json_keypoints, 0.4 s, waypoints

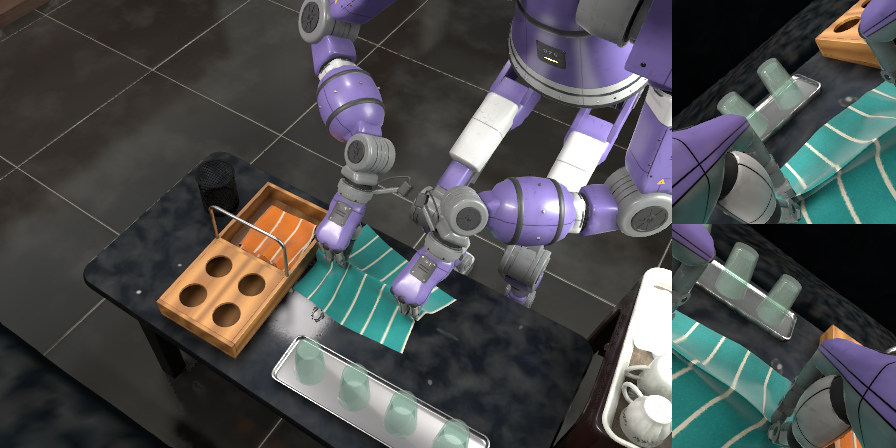R 399 -167 483, 0 0 -100, 100 3 0, 0, tips 15 37 124, 18 49 125, 7 44 63, -10 42 56. L 407 -12 482, 0 -1 -100, -100 8 0, 0, tips 15 -34 125, 17 -48 125, 7 -45 63, -10 -43 56. Base. Camera 958 252 1485, -49 -38 -79, -61 79 0
{"right": {"points": [398.8, -166.6, 603.1, 389.1, -167.0, 483.0, 409.1, -166.4, 483.1], "thumb": [14.9, 37.0, 124.1], "index": [18.1, 49.3, 124.9], "middle": [6.6, 44.4, 63.3], "ring": [-9.9, 42.3, 56.4]}, "left": {"points": [406.7, -11.3, 601.9, 397.1, -11.1, 481.9, 417.1, -12.8, 482.0], "thumb": [14.8, -34.1, 125.3], "index": [17.2, -47.9, 124.5], "middle": [6.6, -45.0, 62.6], "ring": [-9.9, -42.6, 56.2]}, "base": [0.0, 0.0, 0.000]}

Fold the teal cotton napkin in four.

{"right": {"points": [399.2, -166.8, 610.4, 389.4, -167.3, 490.4, 409.4, -166.3, 490.4], "thumb": [16.5, 53.5, 118.4], "index": [19.9, 32.8, 117.1], "middle": [6.6, 44.3, 63.3], "ring": [-9.8, 41.9, 56.6]}, "left": {"points": [407.2, -12.1, 609.1, 396.9, -11.1, 489.2, 416.9, -12.6, 489.1], "thumb": [16.7, -54.8, 118.3], "index": [20.2, -32.0, 117.5], "middle": [6.6, -44.7, 63.2], "ring": [-9.9, -42.1, 56.3]}, "base": [0.2, -0.4, 0.000]}
